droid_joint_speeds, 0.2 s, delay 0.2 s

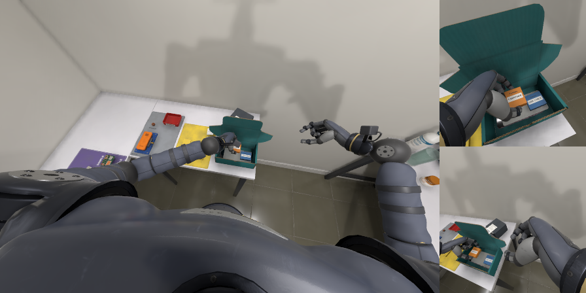R joints -3 42 5 115 74 -61 24, 472 -240 289, -2 71 -71, 100 3 0, 18, tips 15 24 124, 16 70 125, 6 44 75, -10 40 66, -22 39 60. L joints 19 27 -58 101 7 -50 75, 465 6 103, 0 -45 -89, -100 -1 1, 26, tips 15 -19 124, 15 -75 125, 6 -45 62, -10 -43 56, -22 -41 51. Torso joints 878. Base. Head 12 62. Camera 113 12 768, 45 10 -89, 21 -98 0

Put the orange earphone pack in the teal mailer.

[0.00, 0.00, 0.01, -0.02, 0.02, 0.00, -0.02, 0.82, 0.000, 0.000, 0.000, 0.000, 0.000, 0.000, 0.000, 0.000, 0.000, 0.000, 0.000, 0.000, 0.000, 0.000, 0.000, 0.00, -0.02, 0.00, -0.01, -0.01, 0.00, 0.00, 0.89, 0.000, 0.000, 0.000, 0.000, 0.000, 0.000, 0.000, 0.000, 0.000, 0.000, 0.000, 0.000, 0.000, 0.000, 0.000, 0.000, 0.000, 0.000, 0.00, 0.00, 0.00]
